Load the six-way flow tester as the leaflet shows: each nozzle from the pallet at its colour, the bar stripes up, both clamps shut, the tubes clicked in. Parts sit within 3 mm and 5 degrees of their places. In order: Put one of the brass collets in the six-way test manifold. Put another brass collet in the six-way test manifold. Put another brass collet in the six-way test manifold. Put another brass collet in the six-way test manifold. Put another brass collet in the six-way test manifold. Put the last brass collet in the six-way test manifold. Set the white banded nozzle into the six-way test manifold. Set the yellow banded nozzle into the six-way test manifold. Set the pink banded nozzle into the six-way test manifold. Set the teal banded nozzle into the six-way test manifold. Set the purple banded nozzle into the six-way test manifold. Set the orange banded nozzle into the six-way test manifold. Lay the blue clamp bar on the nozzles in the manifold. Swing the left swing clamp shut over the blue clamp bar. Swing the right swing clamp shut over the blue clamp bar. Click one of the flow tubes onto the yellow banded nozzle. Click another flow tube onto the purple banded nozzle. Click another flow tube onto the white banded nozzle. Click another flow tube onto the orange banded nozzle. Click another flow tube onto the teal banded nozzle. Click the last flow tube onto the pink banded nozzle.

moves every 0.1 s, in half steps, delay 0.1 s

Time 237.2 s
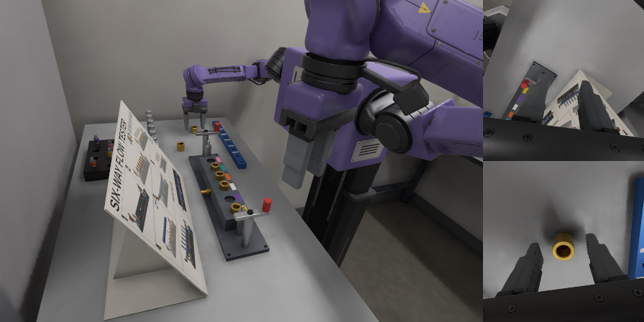C532 R462629514500600500594500535058e530573563 L527554329500600500427500431041e606525316

hold
R500502500500500500460
R500502500500500500460
R500500500500500500460
R500500500500500500490
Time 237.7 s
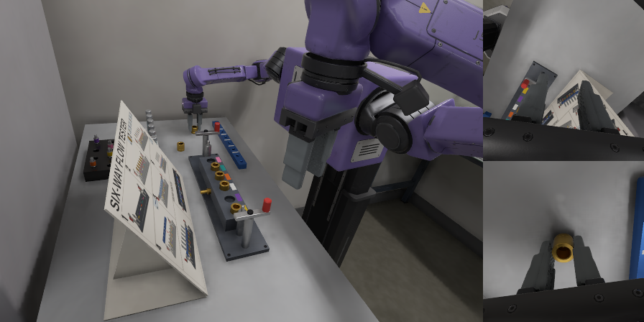C532 R462630514500600500594500535027e530573563 L528554329500600500427500431041e606525316

R500496500500500500490
R500478500500500500490
R502456494
R513432467
R524418434
R534414404
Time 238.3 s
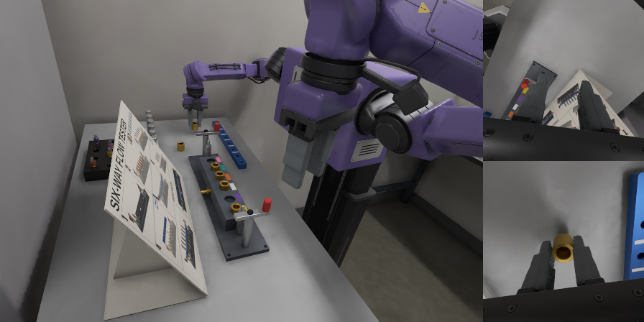C532 R463623512499600500594501535027e530572563 L527554329500600500427500431041e606525316

R539416384
R543418375
R547420370
R547420370
R547420370
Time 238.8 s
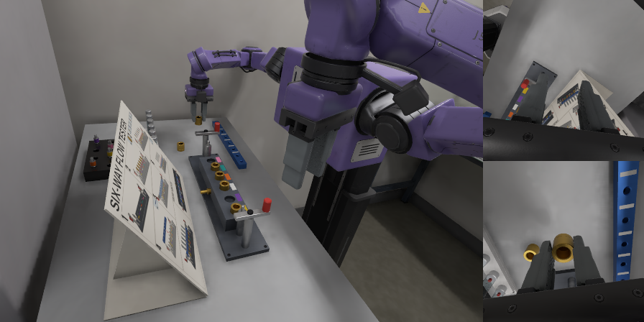C532 R470608490499600500594500535027e516561562 L527554329500600500427500431041e606525316

R547420370
R548424368
R549440365
R551464359
R551502361
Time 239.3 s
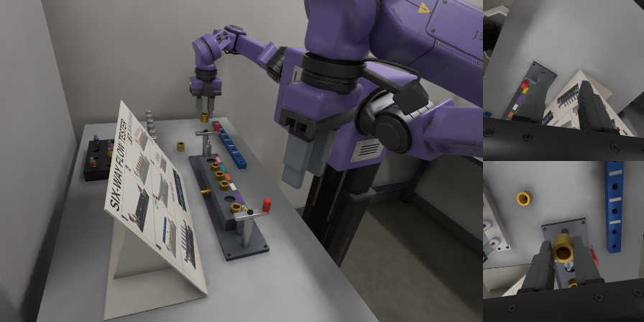C532 R478594466499600501594500535027e495542550 L527554329500600500427500431041e606525316

R548540366
R540580387
R531606411
R521606442
R514592465
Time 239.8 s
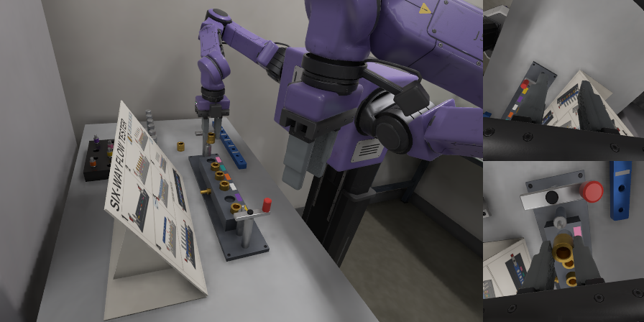C532 R486604444500600501594500535027e479528526 L527554329500600500427500431041e606525316

R507560483
hold
hold
hold
hold
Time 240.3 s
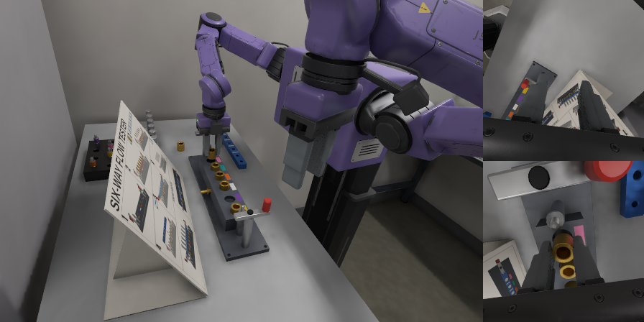C532 R487614441500600500594500535027e475531519 L527554329500600500427500431041e606525316

hold
R498508499
R498514499e495516496
R498520499e494518493
R498522499
R498524499
